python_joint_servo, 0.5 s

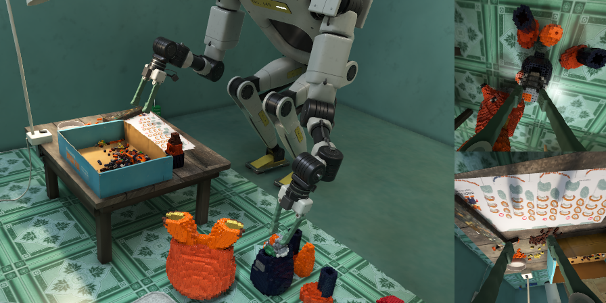R joints 52 6 -16 116 5 -94 11, 662 -230 390, 43 0 -91, 0 100 0, 76. L joints 63 7 49 70 -52 -85 2, 602 524 205, 14 -14 -98, 2 99 -14, 34. Torso joints 9. Camera 1496 1226 1017, -61 -67 -43, -77 64 9
right.servo_j([0.914, 0.112, -0.271, 2.017, 0.091, -1.646, 0.199])
right.gripper.move(0.076)
left.servo_j([1.105, 0.121, 0.856, 1.230, -0.902, -1.478, 0.035])
left.gripper.move(0.034)
torso.move(0.009)

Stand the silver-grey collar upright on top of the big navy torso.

left.gripper.move(0.057)
